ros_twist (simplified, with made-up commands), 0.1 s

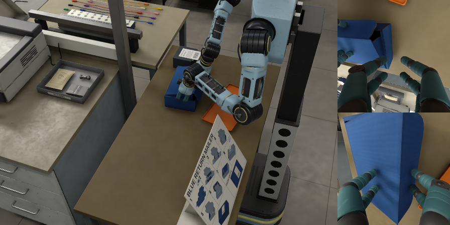R 372 -51 107, 33 2 -94, -94 -6 -33, 64, tips 18 -40 131, 19 40 131, -19 41 131, -19 -39 131. L 391 119 154, 32 -23 -92, -1 97 -25, 25, tips 19 21 131, 19 -21 131, -19 -21 131, -19 21 131. Base. Camera -50 1432 1491, 25 -64 -72, -94 -33 -4

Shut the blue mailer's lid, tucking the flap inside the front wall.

right_twist: {linear: {x: 0.000, y: 0.000, z: 0.000}, angular: {x: 0.00, y: 0.00, z: 0.00}}
right_gripper: {position: 0.062}
right_thumb: {thumb_x: 0.000, thumb_y: 0.000, thumb_z: 0.000}
right_index: {index_x: 0.000, index_y: 0.000, index_z: 0.000}
right_middle: {middle_x: 0.000, middle_y: 0.000, middle_z: 0.000}
right_ring: {ring_x: 0.000, ring_y: 0.000, ring_z: 0.000}
left_twist: {linear: {x: 0.127, y: -0.031, z: -0.147}, angular: {x: -0.93, y: 0.66, z: -0.22}}
left_gripper: {position: 0.026}
left_thumb: {thumb_x: 0.000, thumb_y: 0.000, thumb_z: 0.000}
left_index: {index_x: 0.000, index_y: 0.000, index_z: 0.000}
left_middle: {middle_x: 0.000, middle_y: 0.000, middle_z: 0.000}
left_ring: {ring_x: 0.000, ring_y: 0.000, ring_z: 0.000}
cmd_vel: {linear: {x: 0.000, y: 0.000}, angular: {z: 0.00}}
